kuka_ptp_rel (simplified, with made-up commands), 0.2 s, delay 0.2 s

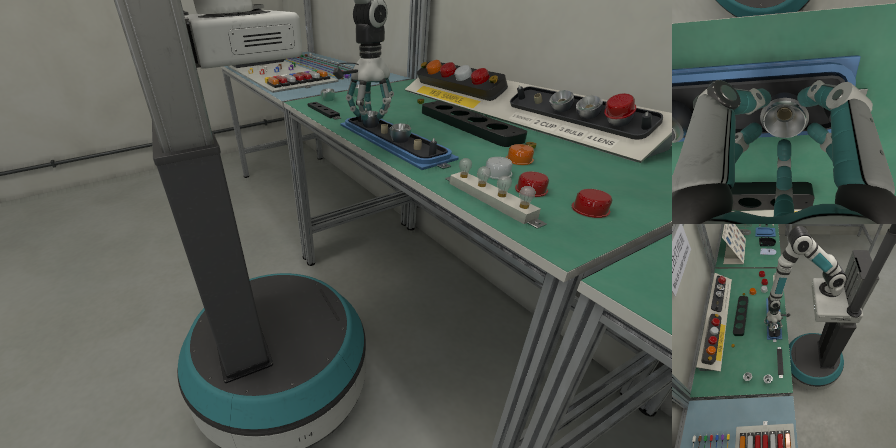R joints -15 38 130 0 12 -21, 422 97 854, 0 0 -100, 81 58 0, 57, tips 0 -36 147, 35 -11 147, 22 30 147, -21 30 146, -34 -11 146. Torso joints 771. Base. Camera -92 -882 1167, 31 79 -53, 92 -40 -6

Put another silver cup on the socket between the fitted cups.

PTP_REL {A1 -3.77, A2 -0.89, A3 -1.31, A4 -0.05, A5 2.23, A6 3.83}
GRIP(75.6)
SET_thumb({thumb_x 0.0, thumb_y -1.0, thumb_z 0.0})
